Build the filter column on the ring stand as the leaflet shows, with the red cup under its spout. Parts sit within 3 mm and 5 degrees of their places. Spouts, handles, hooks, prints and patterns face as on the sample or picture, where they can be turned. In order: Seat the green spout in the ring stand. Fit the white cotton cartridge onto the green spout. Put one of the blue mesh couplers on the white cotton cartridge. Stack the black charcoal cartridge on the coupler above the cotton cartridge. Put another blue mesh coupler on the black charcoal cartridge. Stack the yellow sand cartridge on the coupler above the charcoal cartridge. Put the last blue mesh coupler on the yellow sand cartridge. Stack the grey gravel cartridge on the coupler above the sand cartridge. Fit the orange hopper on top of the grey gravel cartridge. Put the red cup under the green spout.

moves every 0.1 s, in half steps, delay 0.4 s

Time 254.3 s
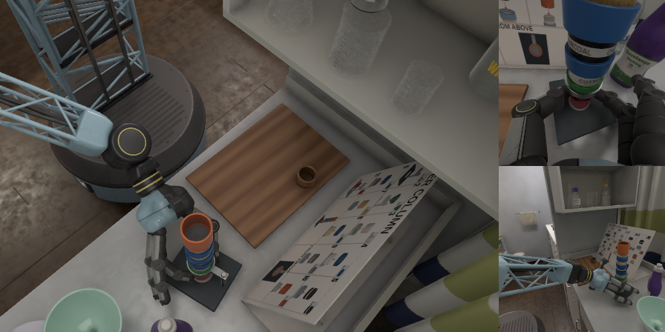C561 R487715312552550431423493437037t500468675i530595677m500528678r470595676e355620380

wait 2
R501502503
R501504503
R501508503
R500500500
hold
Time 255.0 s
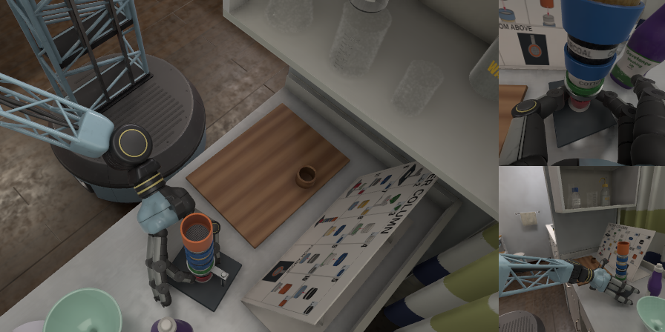C561 R488715312552550431423493437037t500468675i530595677m500528678r470595676e355620380

hold
hold
hold
hold
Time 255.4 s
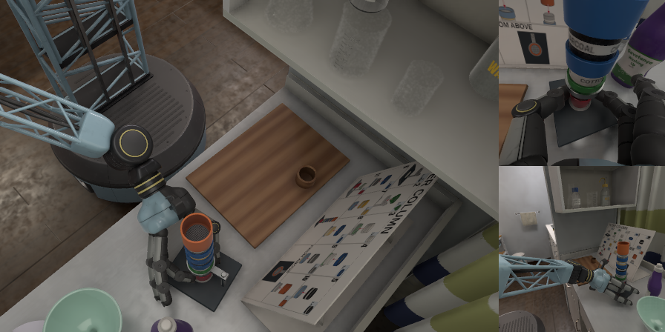C561 R488716312552550431423493437037t500468675i530595677m500528678r470595676e355621380

R499498502
R499496504
hold
R499500504
R501502503
R501502503
